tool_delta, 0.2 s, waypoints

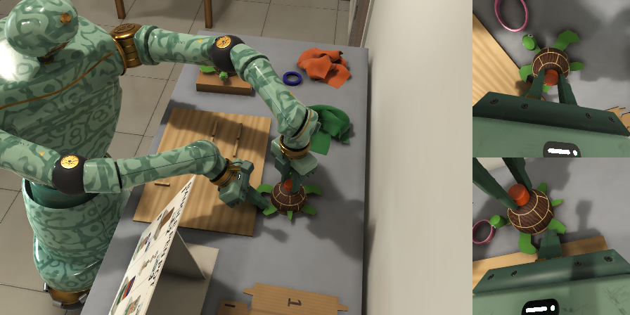R 62 1027 778, 70 70 -12, -17 0 -99, 0. L 131 973 800, 1 100 1, 62 1 -78, 27. Base. Camera 1047, 0 74 67, 100 0 0

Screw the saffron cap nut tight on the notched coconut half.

R500499501499500501500 L501499500500500555474 B500500499
